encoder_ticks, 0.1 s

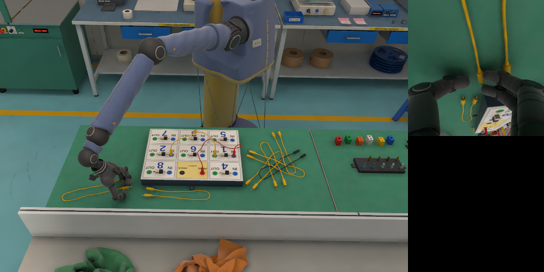R joints -11 108 -65 50 8 78 -26, 295 -1134 12, 20 37 -91, -70 70 14, 22, tips 0 -23 158, 15 22 160, -15 21 160. Torso joints 554. Base. Camera 1166 -1551 1194, -50 53 -68, 71 70 2
1924,3275,1313,2615,2136,2933,1750,22,0,-23,158,15,22,160,-15,21,160,554,0,0,2048

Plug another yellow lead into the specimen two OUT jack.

1963,3279,1287,2633,2119,2915,1768,22,0,-23,158,15,22,160,-15,21,160,554,0,0,2048
